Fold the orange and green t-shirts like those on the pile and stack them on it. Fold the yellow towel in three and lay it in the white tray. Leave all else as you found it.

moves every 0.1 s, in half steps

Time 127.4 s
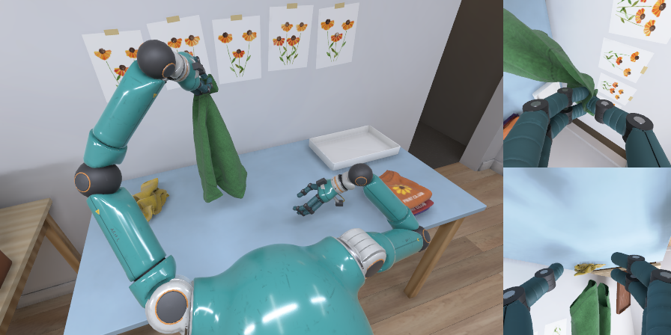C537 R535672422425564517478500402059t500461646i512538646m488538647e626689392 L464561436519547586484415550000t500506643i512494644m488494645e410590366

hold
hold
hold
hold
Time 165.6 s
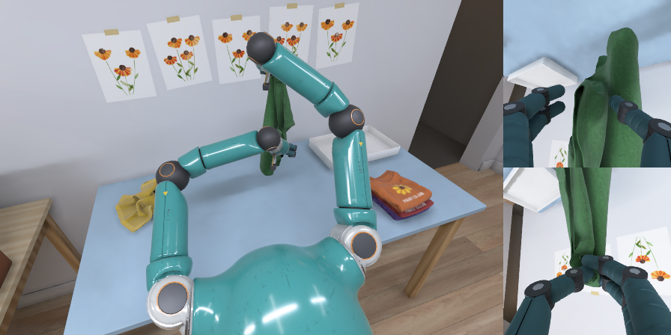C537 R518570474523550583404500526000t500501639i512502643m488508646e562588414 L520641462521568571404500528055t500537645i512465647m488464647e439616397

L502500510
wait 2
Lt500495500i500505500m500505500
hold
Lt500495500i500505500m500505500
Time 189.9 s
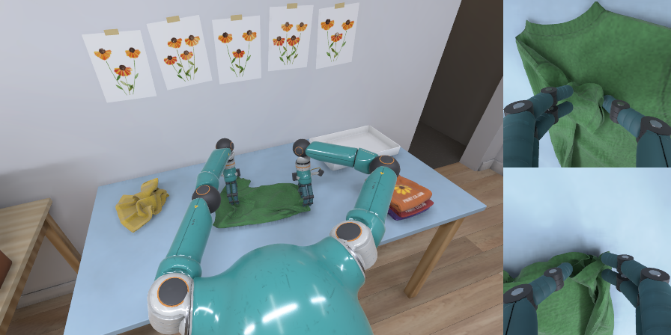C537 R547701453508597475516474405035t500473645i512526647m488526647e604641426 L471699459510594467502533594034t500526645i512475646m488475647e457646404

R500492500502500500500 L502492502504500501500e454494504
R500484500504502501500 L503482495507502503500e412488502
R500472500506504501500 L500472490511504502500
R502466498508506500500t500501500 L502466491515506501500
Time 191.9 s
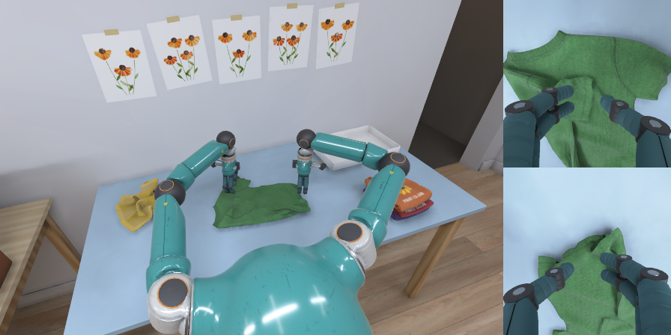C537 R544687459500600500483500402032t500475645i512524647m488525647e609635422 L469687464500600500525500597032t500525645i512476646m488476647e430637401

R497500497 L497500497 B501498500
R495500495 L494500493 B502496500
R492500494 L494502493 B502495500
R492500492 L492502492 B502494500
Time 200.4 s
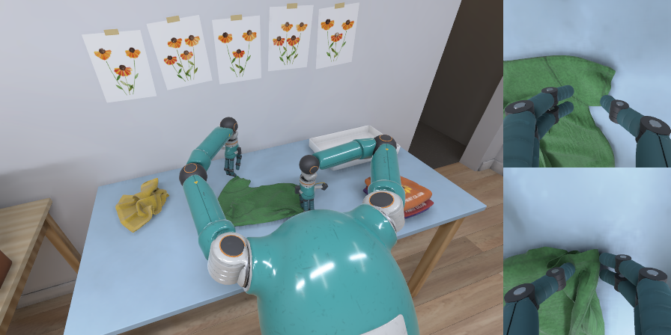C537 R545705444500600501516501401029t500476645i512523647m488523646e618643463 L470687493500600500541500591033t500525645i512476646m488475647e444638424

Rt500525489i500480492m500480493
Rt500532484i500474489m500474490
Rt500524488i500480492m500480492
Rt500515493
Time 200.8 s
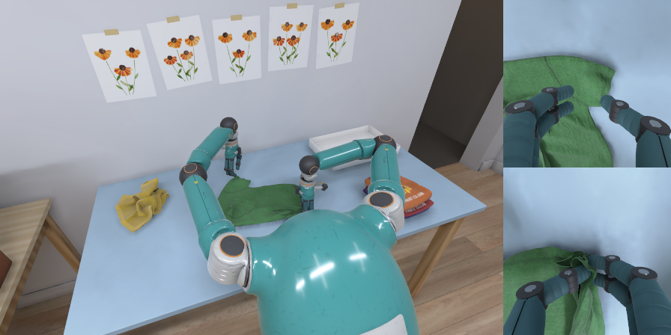C537 R545706444500600500516500401000t500496638i512508642m488508642e618644463 L470687493500600500541500591033t500525645i512476646m488475647e444638424

Ri500484494m500485494
Rt500517491i500482493m500483493
Ri500482492m500483492
Rt500519489i500481491m500482491
Rt500520488i500480490
Rm500481491
hold
Rm500481490
Ri500479489
Rt500521487
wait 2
R502496500m500480490
R502490500
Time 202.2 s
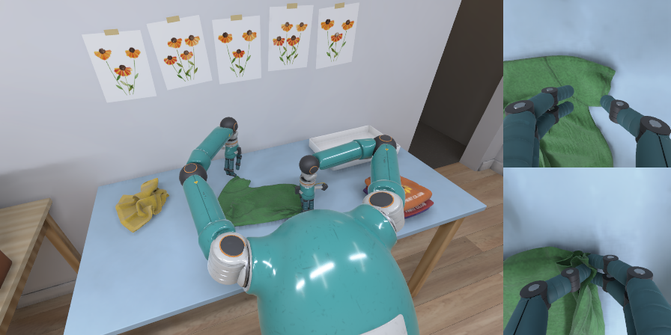C537 R545705444500600500516500401000t500496640i512508644m488507644e618643463 L470687493500600500541500591033t500525645i512476646m488475647e444638424

R504484499
R505480497m500480489
R505478497i500478489
R506478499
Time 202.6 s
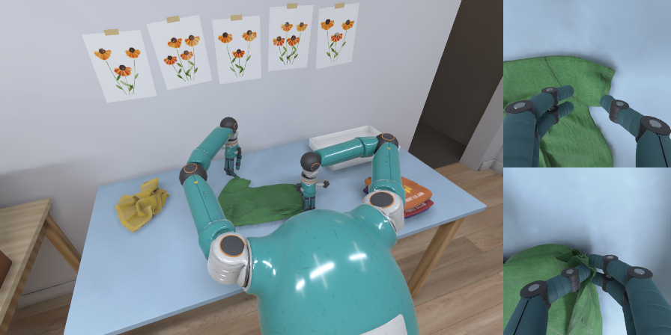C537 R546702444500600500516500401000t500496641i512508645m488506644e619641462 L470687493500600500541500591033t500525645i512476646m488475647e444638424

R504478499
R504478499t500522486
R504482499
R504488499
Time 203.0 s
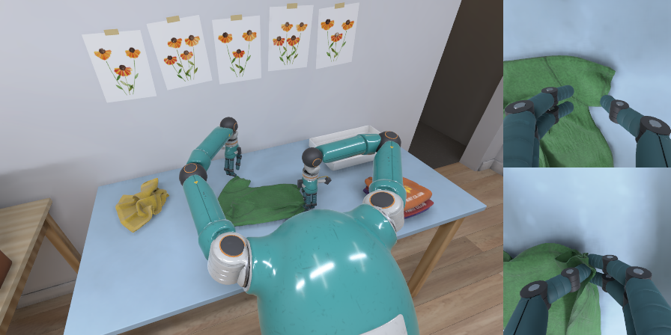C537 R547697443500600500516500401000t500496641i512507645m488506644e620639461 L470687493500600500541500591033t500525645i512476646m488475647e444638424

R502494500
hold
hold
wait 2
R496494501
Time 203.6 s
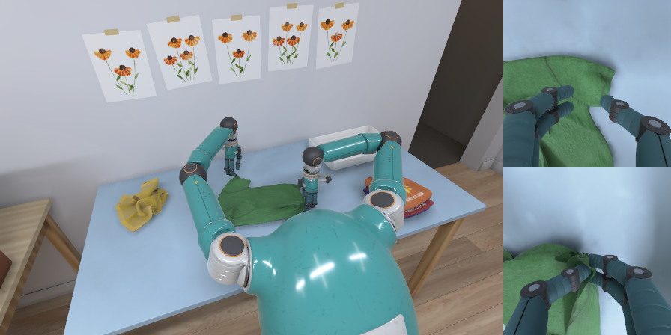C537 R547696443500600500516500401000t500496641i512507645m488506645e620638461 L470687493500600500541500591033t500525645i512476646m488475647e444638424

R494486501
R491478504
R487474507
R485472507
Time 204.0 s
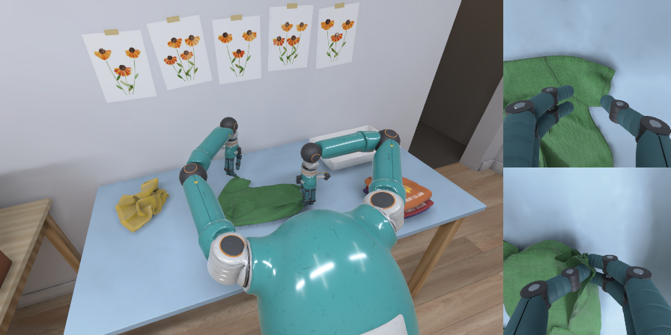C537 R545691444500600500516500401000t500496641i512507645m488506645e618637462 L470687493500600500541500591033t500525645i512476646m488475647e444638424

R485470506
R487470507
R487470507
R485470507
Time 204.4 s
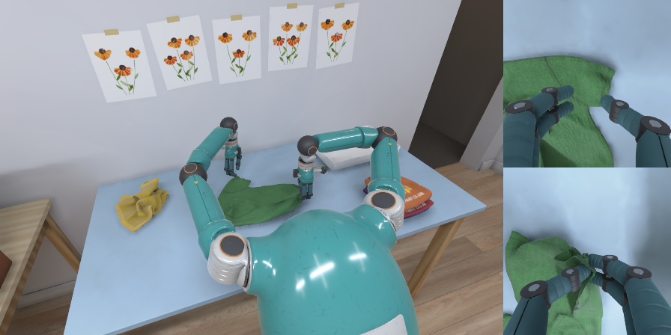C537 R542685446500600500516500401000t500496641i512507645m488506645e615634462 L470687493500600500541500591033t500525645i512476646m488475647e444638424

R487472505e484480500
R491478504
R493484504
R497492503
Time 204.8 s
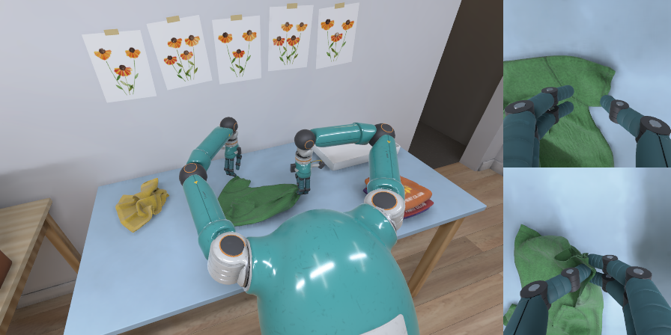C537 R540680447500600500516500401000t500496641i512507645m488506645e613631462 L470687493500600500541500591033t500525645i512476646m488475647e444638424

hold
hold
hold
hold
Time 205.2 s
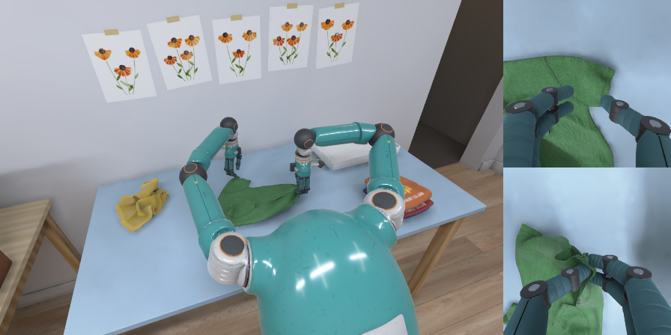C537 R540680447500600500516500401000t500496641i512507645m488506645e613631462 L470687493500600500541500591033t500525645i512476646m488475647e444638424

hold
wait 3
R500500498 L512498499500502500500m500501500
L526496496500506502500t500499500
R502502498 L540496495500510502500i500501500
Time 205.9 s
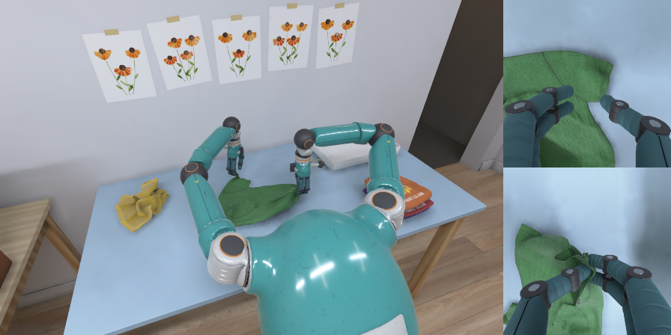C537 R540680447500600500516500401000t500496641i512507645m488506645e613631462 L473687493500600500543500590032t500525645i512476646m488476647e445638424

R503504495498500502500 L550496493500512500500
R503504495 L556496493500514500500
R503504497498500502500 L556494493500516500500
R503504497 L556496493500516500500i500501500m500501500
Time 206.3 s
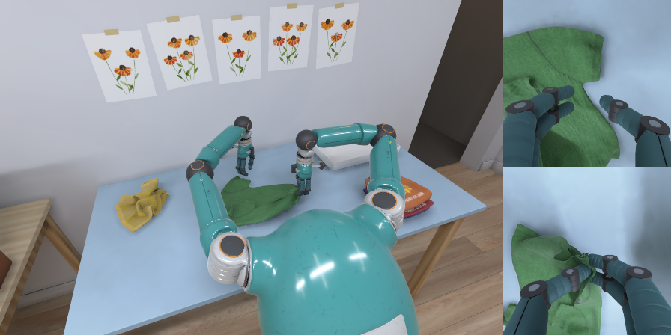C537 R540681446498600499516500401000t500496641i512507645m488506645e614631462 L486685491500600500554500584031t500524645i512477646m488476647e450637426

R503504495500500502500 L556496493500514500500i500500501
R503504495 L555496491500516500500t500496499i500502499m500503499
R503504495498500502500 L554496492500516500500t500499500i500501500m500501500
R503504495 L554498494500516500500t500496499i500503499m500503499
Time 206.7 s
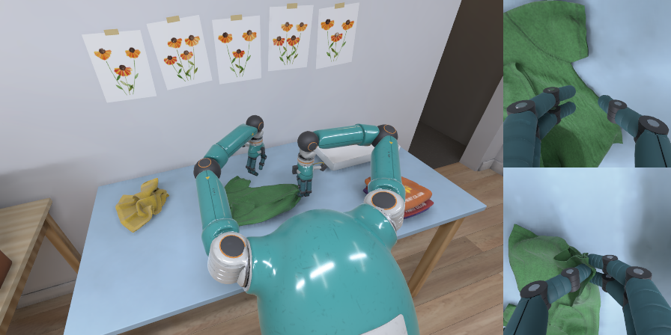C537 R541681445497600499516499401000t500496641i512507645m488506645e615632462 L498685489499600500563500577027t500522645i512478646m488478646e456637428

R503504495498498502500 L556500493500518500500t500501500i500499500m500499500
R503504495 L555500491500518500500t500497500i500502500m500502500
R503506495498500502500 L555498491500518500500t500501501i500499501m500499501
R505506495499500504500 L555500491500520500500t500497500i500502500m500502500
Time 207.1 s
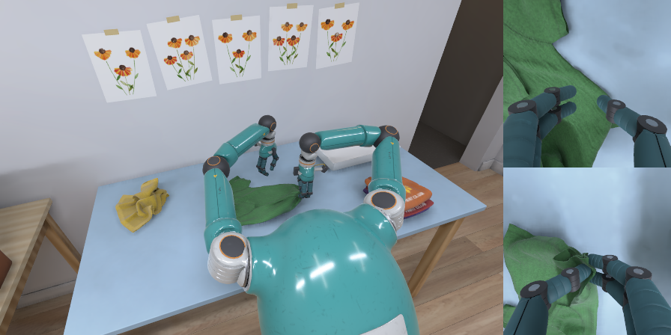C537 R542683444495600498517499401000t500496641i512507645m488506644e617633461 L510684488499600501574500568026t500521645i512478647m488479647e463636430

R505506497499500504500 L555500491500520500500t500501500i500501500m500500501
R503506497 L555502491500518500500t500501500i500501500
R503506495498500502500 L554504492500516500500
R505506493499500504500 L554506492500514500500m500500499
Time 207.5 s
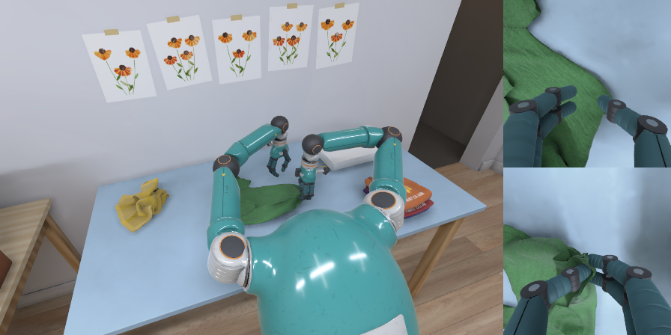C537 R543684443492600497517498402000t500496641i512507645m488506644e619634461 L522685486499600500582500557025t500522645i512479646m488479647e472636431

R507508494 L554510492500514498500m500500499
R505508495498500502500 L553514490500514498500
R505508495498500502500 L551516490500514500500
R505508495499500504500 L550520493500516500500
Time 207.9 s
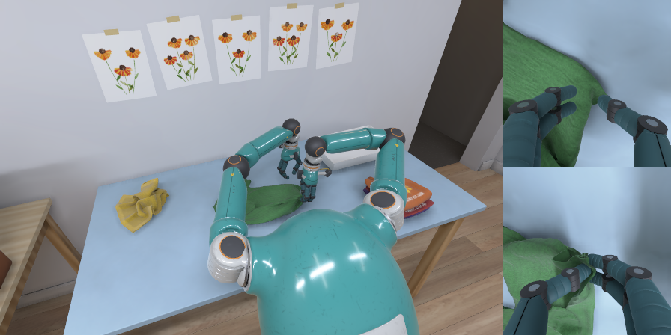C537 R544686441490599496517498402000t500496641i512507645m488506644e622635460 L534688484500600500588500548025t500522645i512479646m488479646e481638432

R505508495499500504500 L547524491500518500500
R505506495499500504500 L539534491500520500500
R502504498499500504500 L529542493500520500500
R500502500 L518548496500514500500
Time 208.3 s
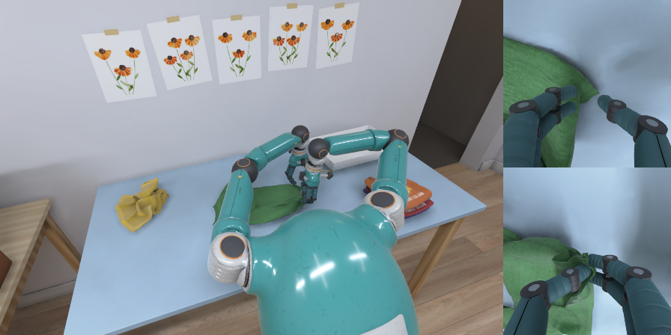C537 R544687441487599496517498402000t500496641i512507645m488506644e625635459 L542696482499600500594501534025t500522645i512479646m488479646e487641431

L508550498502508500500
L504544499502506500500
L502532500500504500500
L502516500
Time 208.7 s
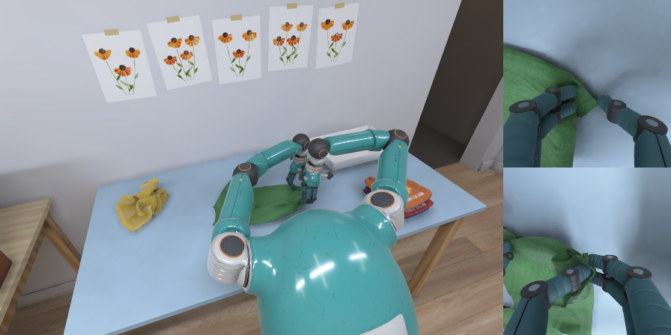C537 R544687441487599496517498402000t500496641i512507645m488506644e625636459 L543704482499600500595500531025t500522645i512479646m488479646e488646432

hold
Ri500478488
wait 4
L500502500
L500504500
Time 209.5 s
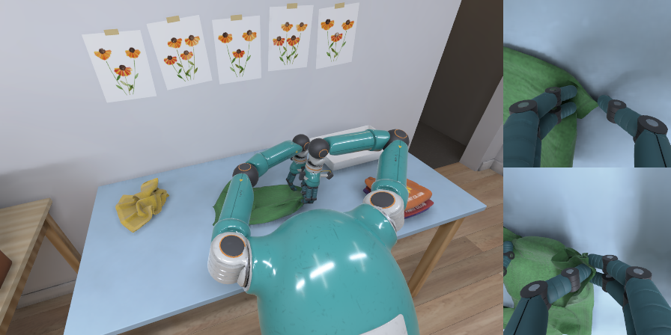C537 R544687441487599496517498402000t500496641i512507645m488506644e625636459 L543705482499600500595500531025t500522645i512479646m488479646e488647432

L500506500
L500506500
hold
L500504500i500499500
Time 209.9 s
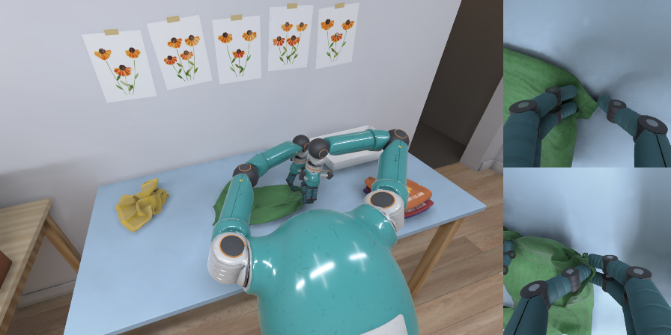C537 R544687441487599496517498402000t500496641i512507645m488506644e625636459 L543706482499600500595500531025t500522645i512479646m488479646e488647432

Lm500499501
Lt500498500i500501500m500501501
L498504500t500493498i500505499m500504499
Lt500485495i500511497m500510497
Lt500482492i500515495m500514495
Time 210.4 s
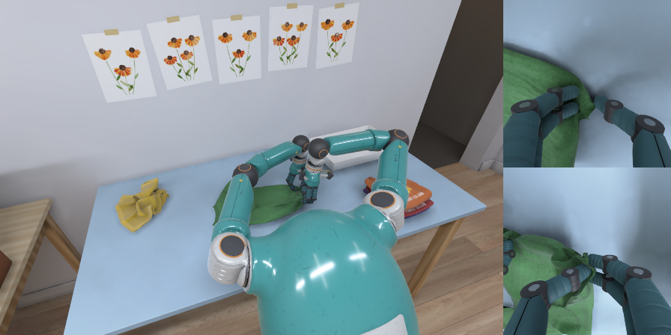C537 R544687441487599496517498402000t500496641i512507645m488506644e625636459 L542706482499600500595501531014t500515643i512484645m488484645e488647432

L500504500t500489496i500510497m500509498
Lt500499501i500503500m500503500
L500502500t500505504i500498502m500498502
Li500497502m500497502
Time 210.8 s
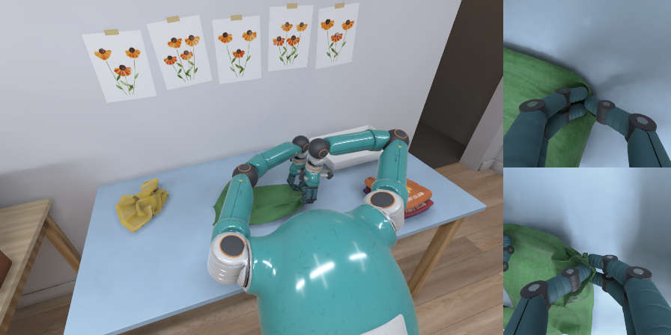C537 R544687441487599496517498402000t500496641i512507645m488506644e625636459 L542706482499600500595500531000t500507641i512492643m488491643e487648432

L500504500t500504502i500497502m500497502
Lt500503502i500497502m500497502
L500506500t500503502i500497502m500496502
Lt500503502
L500506500i500497502
Lt500504501i500496502m500496502
L498504500t500506502i500494502m500494502
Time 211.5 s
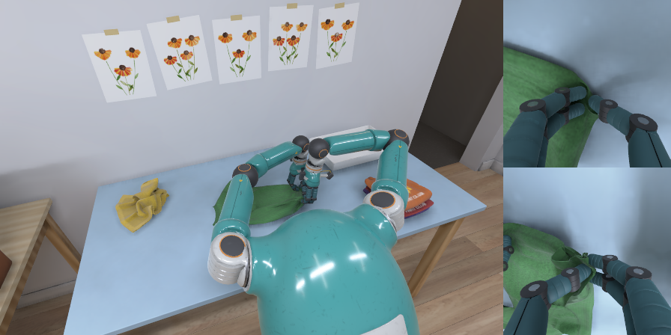C537 R544687441487599496517498402000t500496641i512507645m488506644e625636459 L543706482500600501595500531004t500511644i512491645m488490644e487648432

Lt500508502i500492502m500493502
Li500492502m500493502
Li500492502m500493502
R500500500 Lt500501500i500495502m500495502
Lt500499500i500495502
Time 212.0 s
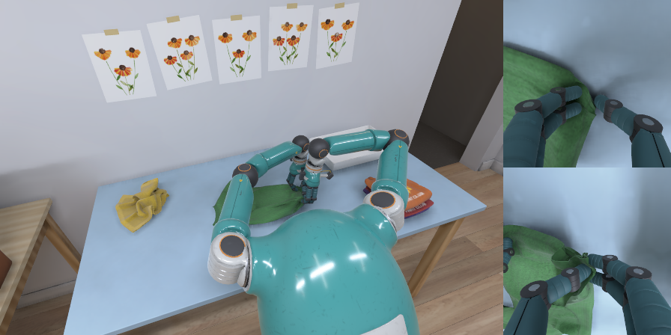C537 R544687441487599496517498402000t500496641i512507645m488506644e625636459 L542706482500600501595500531015t500518646i512485646m488486645e487647432

Lt500496499i500499501m500499501
Lt500492497i500503499m500503499
Lt500488495i500508498m500507498
L498504500t500483492i500513495m500512495
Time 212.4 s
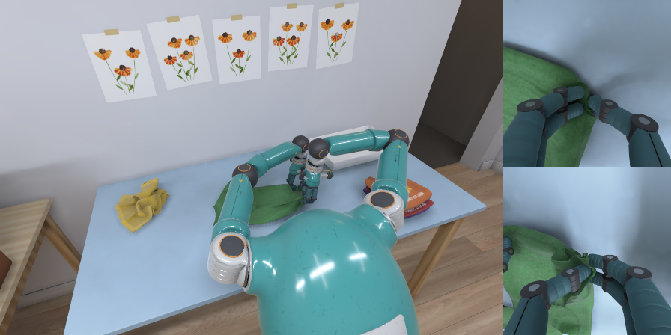C537 R544687441487599496517498402000t500496641i512507645m488506644e625636459 L542706482499600501595501531001t500508642i512490644m488490644e487647432

Lt500482491i500515494m500515494
L500504498t500483490i500515493m500515493
Lt500485492i500513494m500514494
L500504500t500487493i500512495m500512495
Lt500489495i500510496m500510496
Lt500490496i500509497m500509497
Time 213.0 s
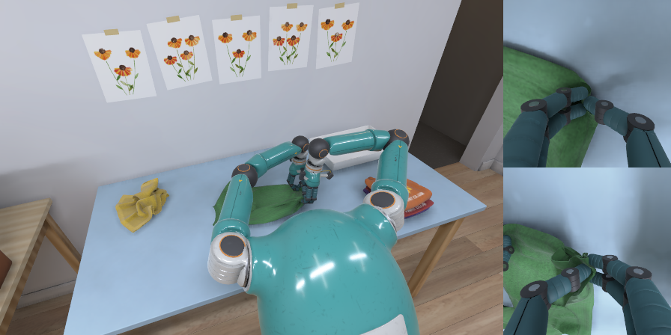C537 R544687441487599496517498402000t500496641i512507645m488506644e625636458 L542706482499600501595500531000t500505641i512493644m488492644e487648432

L500506500t500488494i500511495m500511496
Lt500484491i500515493m500515494
Lt500481488i500518491m500518492
L500504500t500478486i500520490m500520490
Lt500477485
L500506500i500520489m500520489
Lm500521489
L500504500
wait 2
L498498500502500498500
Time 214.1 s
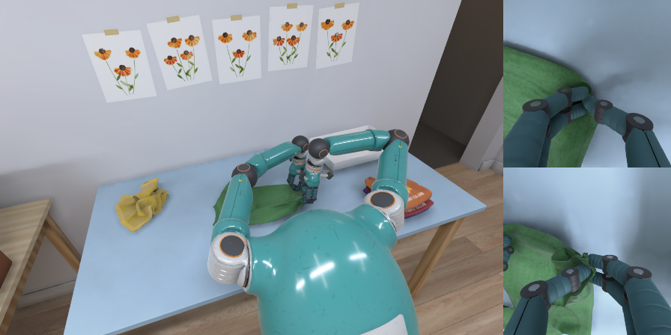C537 R544687441487599496517498402000t500496641i512507645m488506644e625636459 L542706482500600501595500531000t500504641i512494644m488493644e487648432

L498492502503500497500
L497482507508500498500
L496472511510500498500t500477485
L495470513509500496500
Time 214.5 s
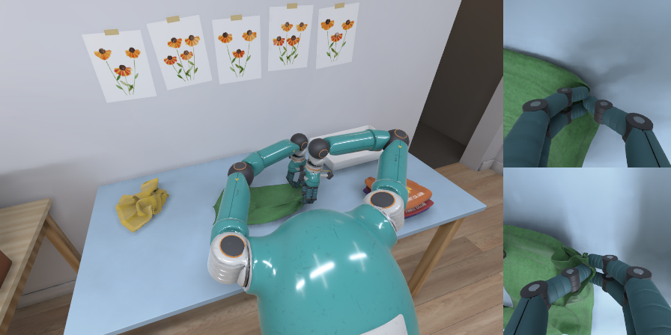C537 R544687441487599496517498402000t500496641i512507645m488506644e625636459 L541702484502600506595496531000t500504641i512493644m488493644e484645432

L495474513509500496500
L493476516510500498500i500521489
L494476518512500497500
L494476518512500497500
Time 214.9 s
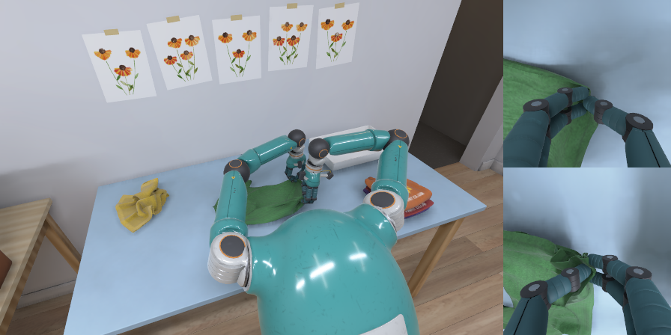C537 R544687441487599496517498402000t500496641i512507645m488506644e625636458 L540697487504599513595492530000t500504641i512494645m488493644e480643432

L494476518512500499500
L494478520512500499500
L492480520512498497500
L493482522510498498500
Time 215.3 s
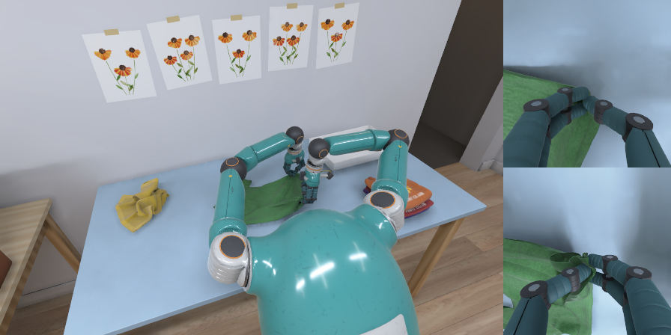C537 R544687441487599496517498402000t500496641i512507645m488506644e625636458 L538692492505597523595488530000t500504641i512494645m488493644e478640432

L493484522510498500500
L494486518508500500500
L495490513506500499500
hold
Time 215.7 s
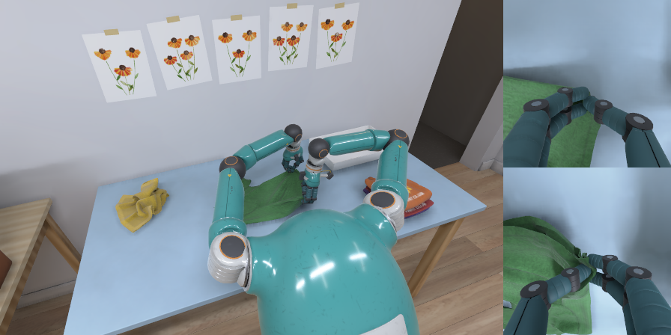C537 R544687441487599496517498402000t500496641i512507645m488506644e625636458 L537689496505596528594486530000t500504641i512494645m488493644e477639432

hold
L500500500
hold
hold
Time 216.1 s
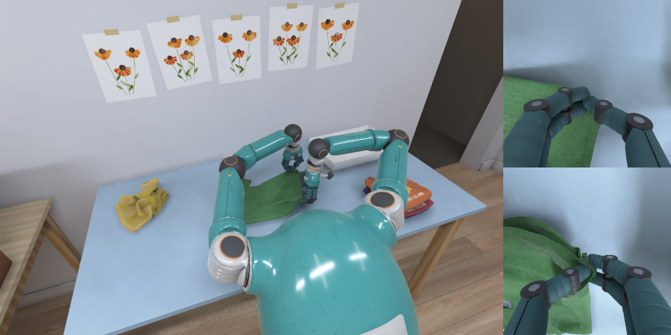C537 R544687441487599496517498402000t500496641i512507645m488506644e625636459 L537689496506596528594486530000t500504641i512494645m488493644e477639432

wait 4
R501504496 L502504500
R504508491 L502506500500502502500
R507514486 L504510501498504502500
R508516482 L506514501497504503500
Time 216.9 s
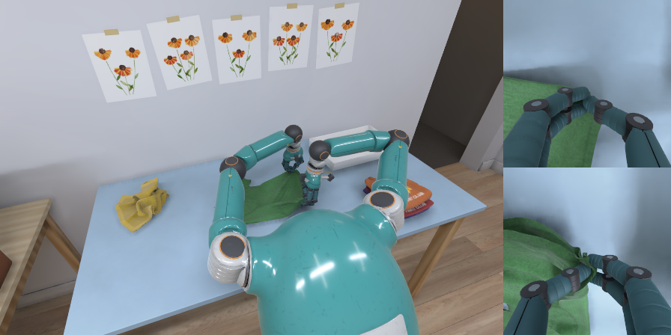C537 R545689439487599496517498402000t500496641i512507645m488506644e625636458 L538690496505596528595487528000t500504641i512494645m488493644e478639432

R506518482 L508516500497504503500
R506518482 L508516500498504502500
R508520482 L506516501498504502500
R509520484 L506518501497506503500
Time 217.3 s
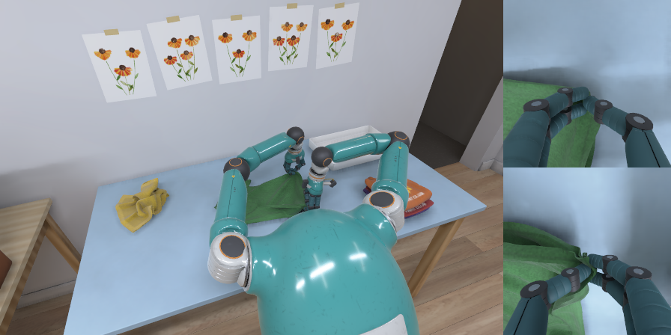C537 R547693435487599496517498402000t500496641i512507645m488506644e626638458 L539694496504597526596489526000t500504641i512494645m488493644e481641432

R502520483501492496500e470596521 L508516500497506503500
R499516486e440676526 L506514501497504503500
R503514497498504500500e445704502 L504516501497504503500
R512516506497510503500e471644480 L508516500498504500500
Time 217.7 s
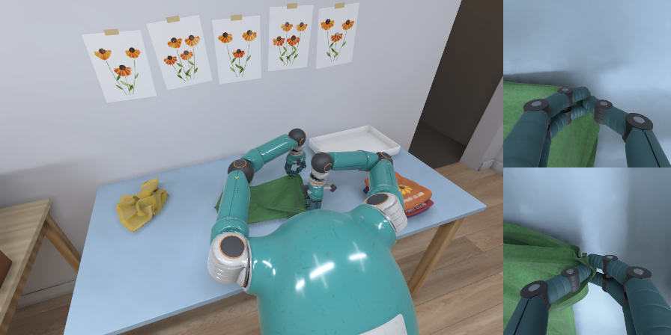C537 R547696432488599495520498402000t500496641i512507645m488506644e618668461 L540697496503597523597492522000t500504641i512494645m488493644e484643432

R513524501496506499500e500562482 L512520499498504500500
R510526500497500495500e510510491 L512524499497506503500
R511522502496498493500e516492496 L510526500495508503500
R508510508494500491500e513484501 L508520500
